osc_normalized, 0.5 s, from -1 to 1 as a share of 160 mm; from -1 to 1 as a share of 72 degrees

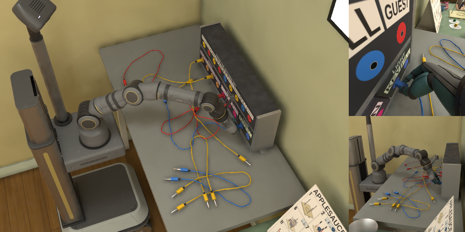R 635 -293 62, 57 36 -74, 3 -91 -42, 2, tips 12 29 104, 14 49 105, 6 37 53. Base. Camera 3 -1335 1580, 20 61 -77, 94 -34 -2

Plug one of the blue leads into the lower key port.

[0.000, 0.000, 0.000, 0.000, 0.000, 0.000, 0.82, -0.014, -0.196, 0.083, -0.027, 0.195, 0.097, 0.000, 0.000, 0.000, 0.000, 0.000, 0.000]
